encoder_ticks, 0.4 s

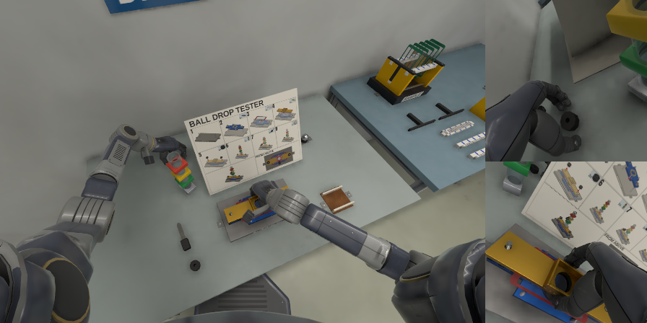R joints 67 33 -121 106 5 -59 42, 385 -59 56, -2 1 -100, 93 37 -2, 44, tips 15 17 124, 24 76 126, 6 76 126, -10 43 56, -22 42 51. L joints 34 47 -43 34 70 -62 -78, 596 284 19, 0 0 -100, -60 80 0, 51, tips 15 -14 124, 24 -80 125, 6 -80 125, -10 -40 67, -21 -39 59. Torso joints 685. Base. Head 0 56. Camera 105 0 734, 56 0 -83, 0 -100 0
2811,2422,677,3251,2109,1381,2527,44,15,17,124,24,76,126,6,76,126,-10,43,56,-22,42,51,2436,2586,1553,2431,2840,1345,1156,51,15,-14,124,24,-80,125,6,-80,125,-10,-40,67,-21,-39,59,685,0,0,2048,2047,2685

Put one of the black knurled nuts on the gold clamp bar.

2812,2423,675,3251,2109,1383,2527,29,15,30,122,23,70,124,6,69,124,-11,42,56,-22,42,51,2436,2586,1553,2430,2840,1345,1154,41,15,-22,124,24,-72,125,6,-72,125,-10,-41,66,-21,-39,59,686,0,0,2048,2048,2685
